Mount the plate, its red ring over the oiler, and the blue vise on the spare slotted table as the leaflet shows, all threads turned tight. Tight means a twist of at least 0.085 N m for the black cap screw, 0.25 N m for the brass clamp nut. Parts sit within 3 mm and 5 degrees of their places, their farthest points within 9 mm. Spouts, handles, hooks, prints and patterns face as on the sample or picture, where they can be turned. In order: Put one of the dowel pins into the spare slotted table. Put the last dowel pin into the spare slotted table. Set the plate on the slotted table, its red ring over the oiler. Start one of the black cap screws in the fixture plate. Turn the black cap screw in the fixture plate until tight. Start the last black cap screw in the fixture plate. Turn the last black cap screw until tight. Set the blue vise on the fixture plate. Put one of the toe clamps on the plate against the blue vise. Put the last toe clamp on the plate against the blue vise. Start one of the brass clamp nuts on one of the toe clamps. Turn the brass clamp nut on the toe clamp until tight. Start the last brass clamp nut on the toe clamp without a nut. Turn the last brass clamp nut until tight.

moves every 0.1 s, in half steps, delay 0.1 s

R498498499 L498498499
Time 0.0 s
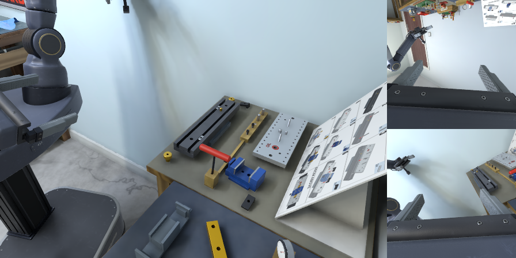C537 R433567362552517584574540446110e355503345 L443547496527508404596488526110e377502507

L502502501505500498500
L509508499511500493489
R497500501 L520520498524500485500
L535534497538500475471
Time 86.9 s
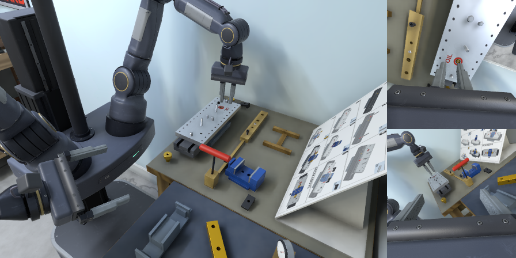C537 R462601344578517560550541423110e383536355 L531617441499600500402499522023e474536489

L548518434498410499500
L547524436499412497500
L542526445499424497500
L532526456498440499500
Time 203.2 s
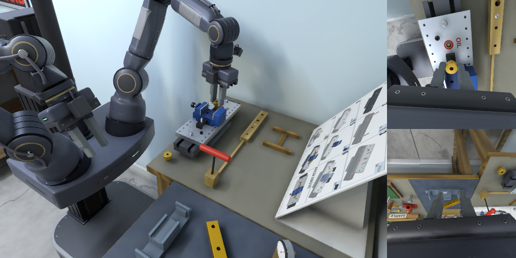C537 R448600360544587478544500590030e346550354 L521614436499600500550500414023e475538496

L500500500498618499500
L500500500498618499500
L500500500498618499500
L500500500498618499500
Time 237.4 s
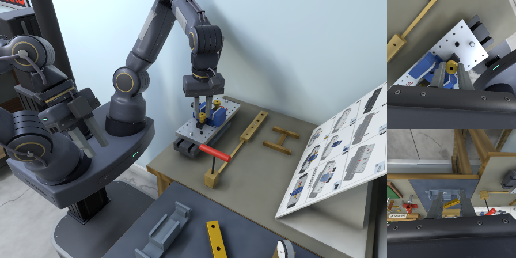C537 R448600360544587478544500590030e346549354 L508614416499600499400499503023e485542490

L500500500499616496500e520514509
L498500499499618496500
L497500501499616497500
L497500501499620497500e526522511
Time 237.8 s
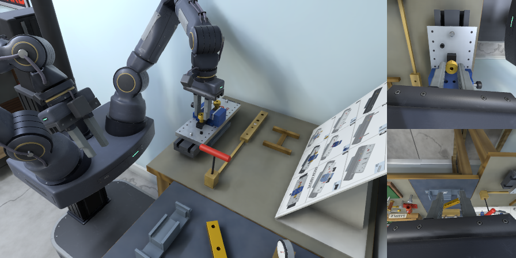C537 R448600360544587478544500590030e346549354 L508614416500600500434500575023e490545491

L497500501499616497510
L497500501499594497507
L497500501498566499500
L497500501498514499500
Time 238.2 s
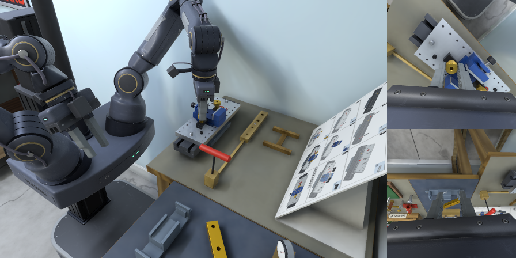C537 R448600360544587478544500590030e346549354 L508614416500600500502500600031e495549493

L500498500498464499500
L500498500500422500500
L499498502499396502500e477480492
L497498501497386501500
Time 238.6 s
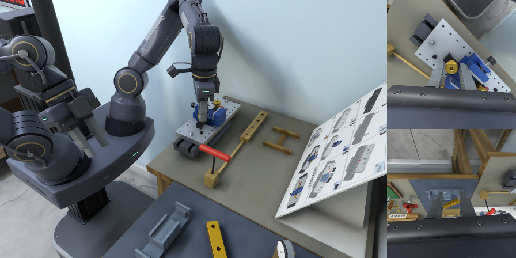C537 R448600360544587478544500590030e346549354 L508614416500600499472501596030e491546492

L497498501499382502500
L497498501500382500500
L500498500500382500500
L499500502499382502500e483490494
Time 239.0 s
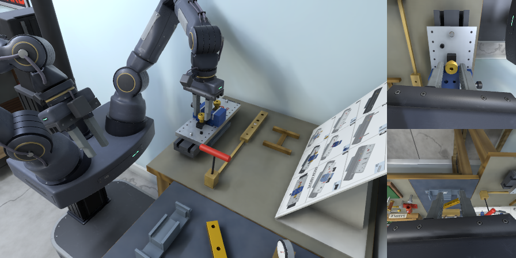C537 R448600360544587478544500590030e346549354 L508614416501600499410501544030e486542490

L499500502499380502500
L497500501499382502500
L498498499499382502500
L499498502500384500500
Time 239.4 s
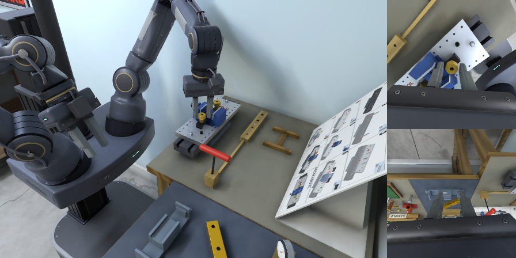C537 R448600360544587478544500590030e346549354 L508614416500600499408500462030e483540488

L499498502500384500500
L497498501497384501500
L497498501497382501500e492496497
L497498501499384502500
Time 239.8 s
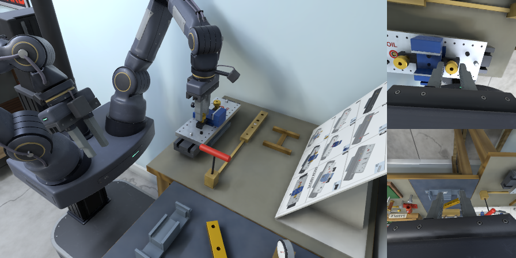C537 R448600360544587478544500590030e346549354 L508614416500600499467499406030e480538487

L499500502499384502500
L500500500499380502500
L499500502500384500500
L499498502500384500500
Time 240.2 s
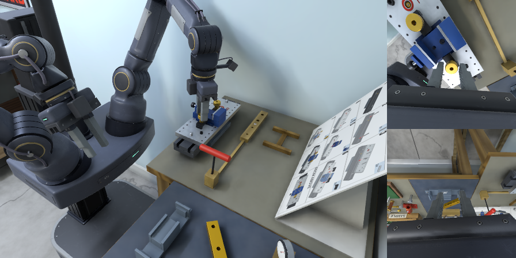C537 R448600360544587478544500590030e346549354 L508614416500600499547499412030e478537486

L497498501499382502500
L498498499497380501500
L497500501499386502470
L499498502500406500500
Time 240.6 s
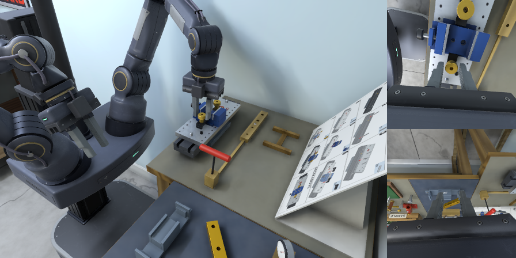C537 R448600360544587478544500590030e346549354 L508614416500600499597499475030e476536485

L499498502500430500500
L499498502500462500500
hold
hold
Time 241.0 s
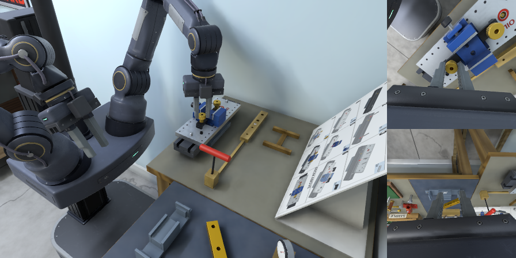C537 R448600360544587478544500590030e346549354 L508614416500600499598500518023e475536484

hold
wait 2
L499500502500514500500
L499500502500534500500
L499500502500568500500e511504506
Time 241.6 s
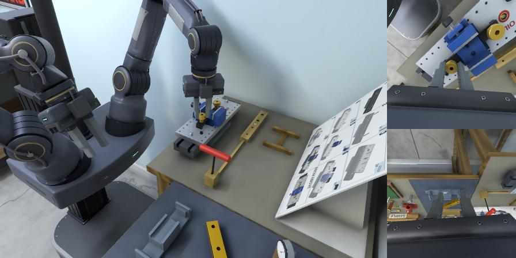C537 R448600360544587478544500590030e346549354 L508614416500600499599500515023e475536485

L499500502501598498500
L499500502501614498500
L499500502501618498500
L499500502501616498500
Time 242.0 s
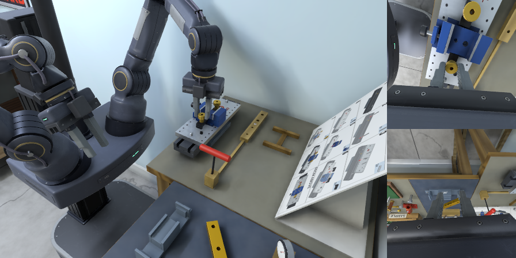C537 R448600360544587478544500590030e346549354 L508614416500600499585500447023e477537486

L499500502499616497500
L499500502499616496500
L499500502499620496500e512508508
L499500502499620497500
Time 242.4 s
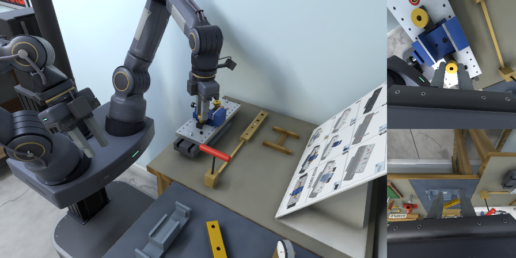C537 R448600360544587478544500590030e346549354 L508614416500600499518499402023e479538487

L500500500499618497500
L500500500499616497500
L500500500499616497500
L500500500501616498500
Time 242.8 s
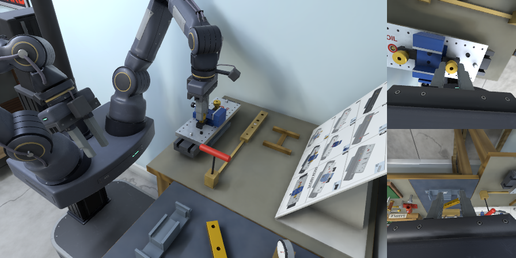C537 R448600360544587478544500590030e346549354 L508614416500600499439499421023e481539488

L500500500501618498500e516510508
L500500500499618497500
L500500500499618497500
L500500500499616496500e518512510
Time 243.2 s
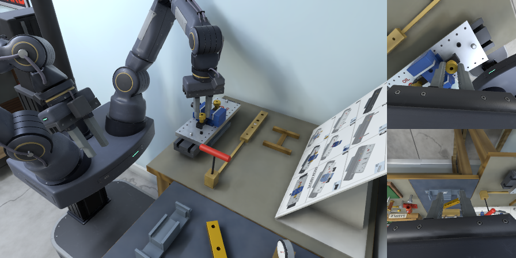C537 R448600360544587478544500590030e346549354 L508614416499600499400499491023e485541489

L498500499499618496500
L498500499499616496500
L498500499499616497500
L498500499499618497500e523520512
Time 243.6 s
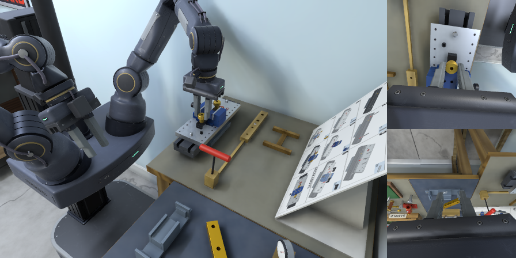C537 R448600360544587478544500590030e346549354 L508614416500600500426500568023e489544491

L498500499499618497500
L498500499499616497500
L497500501499612497510
L497500501497584497507e524520510
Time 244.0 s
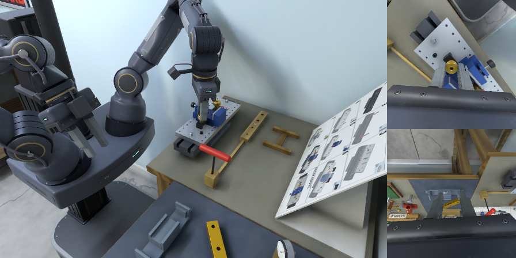C537 R448600360544587478544500590030e346550354 L508614416500600500501500600023e495549493

L497500501498550499500
L497500501498506499500
L497500501498468499500
L499498502498428499500
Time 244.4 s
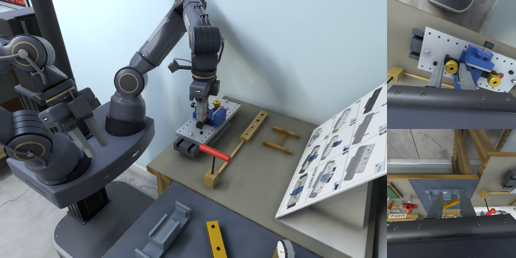C537 R448600360544587478544500590030e346549354 L508614416500600499526501597030e496550493

L498498499499400502500
L497498501499384502500
L498498499499382502500
L499498502499384502500e475484494
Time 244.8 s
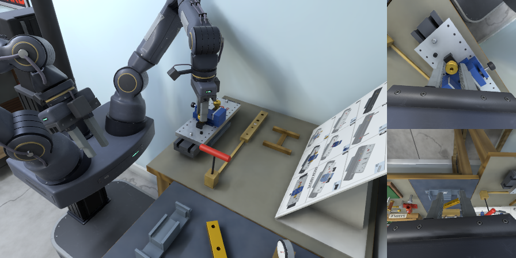C537 R448600360544587478544500590030e346549354 L508614416500600499457501590030e490545491

L499498502498384499500
L499500502500382500500
L497498501499382502500
L498498499499380502500
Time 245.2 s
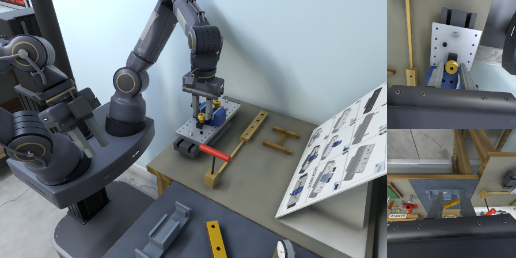C537 R448600360544587478544500590030e346550354 L508614416500600499404501528030e485542490

L499498502499384502500e489492496
L499500502499384502500
L499500502499382502500
L497498501500382500500
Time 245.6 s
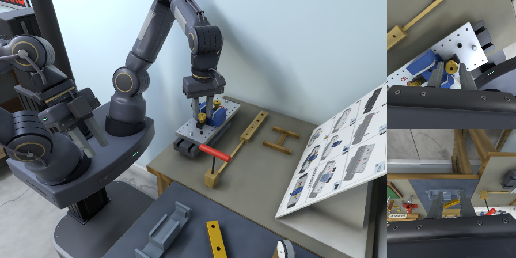C537 R448600360544587478544500590030e346549354 L508614416500600499415499448030e482540488

L497498501500380500500
L499500502499382502500
L499500502497386501470
L500498500500410500500
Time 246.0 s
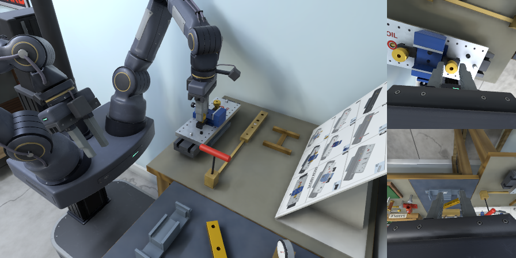C537 R448600360544587478544500590030e346549354 L508615416500600499482499402030e479538487

L497498501500440500500
L497498501500468500500
hold
hold
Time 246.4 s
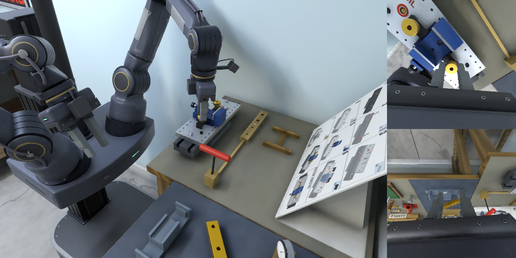C537 R448600360544587478544500590030e346549354 L508614416501600499520499402023e478538486

hold
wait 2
L497498501500532500500
L497498501500564500500e511506506
L497498501500592500500
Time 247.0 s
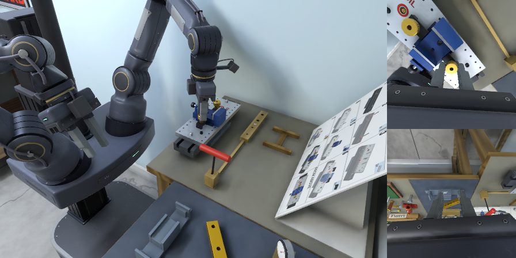C537 R448600360544587478544500590030e346549354 L508614416501600499505499400023e479538487

L497498501501608498500
L497498501501616498500
L497498501501620498500
L497498501501618498500e516510508
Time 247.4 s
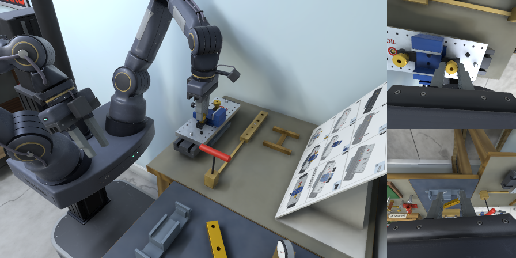C537 R448600360544587478544500590030e346549354 L508614416500600499435499424023e481539488

L497498501501616498500
L499498502501618498500
L499498502499618496500
L499498502499618496500
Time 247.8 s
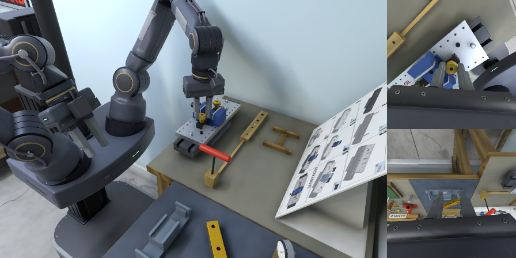C537 R448600360544587478544500590030e346549354 L508614416499600499400499496023e485541490

L499498502499620496500e522514510
L499500502499622496500
L499498502500490500500
hold
